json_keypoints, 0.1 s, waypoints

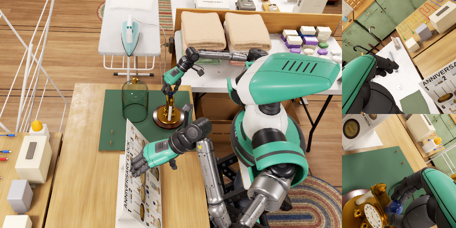R 339 -388 199, 3 -5 -100, 86 51 0, 20, tips 15 27 125, 24 61 125, 6 62 126, -10 43 57, -22 42 51. L 436 240 492, 0 0 -100, -100 0 0, 96, tips 15 12 123, 21 -106 124, 4 -106 125, -13 -107 122, -28 -104 102. Base. Camera 473 801 1336, -8 -67 -73, -100 4 7
{"right": {"points": [335.4, -383.0, 318.5, 322.2, -398.6, 198.6, 356.2, -378.2, 198.7], "thumb": [14.7, 27.3, 124.6], "index": [23.7, 61.4, 125.5], "middle": [5.8, 62.4, 125.6], "ring": [-10.3, 42.5, 56.9], "little": [-21.7, 41.5, 51.3]}, "left": {"points": [435.8, 240.1, 611.9, 378.1, 239.9, 491.7, 494.1, 239.9, 492.1], "thumb": [15.0, 12.0, 123.1], "index": [21.1, -105.7, 124.2], "middle": [4.0, -106.2, 125.3], "ring": [-12.5, -106.9, 121.5], "little": [-28.1, -104.4, 102.2]}, "base": [0.0, 0.0, 0.000]}

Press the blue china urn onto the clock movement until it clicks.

{"right": {"points": [336.6, -384.3, 319.5, 329.3, -395.0, 199.6, 350.0, -382.9, 199.7], "thumb": [14.7, 31.2, 123.5], "index": [23.6, 60.5, 124.4], "middle": [5.8, 60.4, 124.5], "ring": [-10.4, 42.1, 58.2], "little": [-20.9, 40.6, 53.4]}, "left": {"points": [436.4, 239.8, 611.7, 378.4, 239.8, 491.7, 494.4, 239.8, 491.6]}, "base": [0.0, 0.1, 0.000]}
